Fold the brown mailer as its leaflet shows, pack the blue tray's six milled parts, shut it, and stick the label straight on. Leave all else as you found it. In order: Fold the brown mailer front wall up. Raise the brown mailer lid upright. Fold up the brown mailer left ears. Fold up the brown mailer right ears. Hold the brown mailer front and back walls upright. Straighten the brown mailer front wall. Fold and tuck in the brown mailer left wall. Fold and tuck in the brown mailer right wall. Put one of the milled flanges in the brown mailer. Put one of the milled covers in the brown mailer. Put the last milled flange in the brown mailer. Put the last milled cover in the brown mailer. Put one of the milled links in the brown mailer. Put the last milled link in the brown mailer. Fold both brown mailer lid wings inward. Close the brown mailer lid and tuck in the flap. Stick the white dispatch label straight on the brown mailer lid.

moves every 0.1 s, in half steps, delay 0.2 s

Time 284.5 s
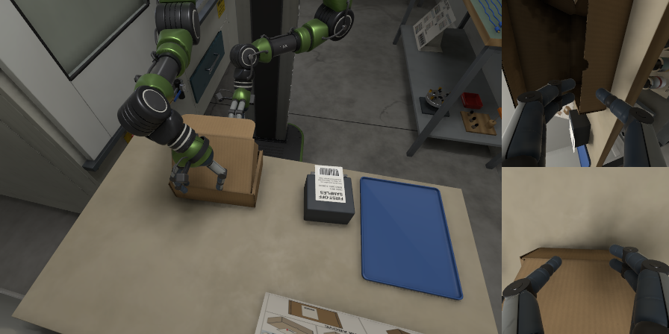C555 R462634331499599488400499504070t500456646i512543647m488543646e447581424 L481644385484529406505596529030t500524646i512477647m488477647e565606473

R509476539521504506500 L503464522460500507500
R510486551516504505500 L502454512460500507500
R510496558510504505500 L501448502464500505500
R508506552501504504500 L499460498474500504500
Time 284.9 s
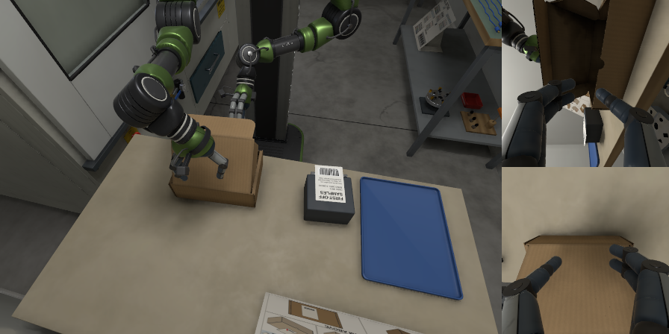C555 R463628337495600502400495507070t500456646i512543647m488543646e449580424 L482638390483501401500600501030t500524646i512477647m488477647e572605473

R506510538497504503500
R502514527492502502500
R503514522492500502500
R503516522492500501500
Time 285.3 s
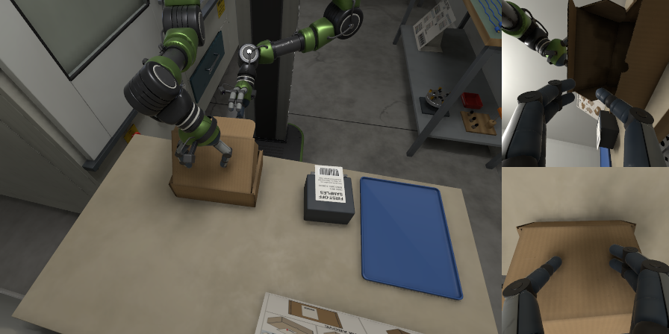C555 R465629344493600504401493509070t500456645i512543647m488543646e449585429 L482632390484487402497599487030t500524646i512477647m488477647e572605473

R502516520492498501500
hold
R501506510
hold
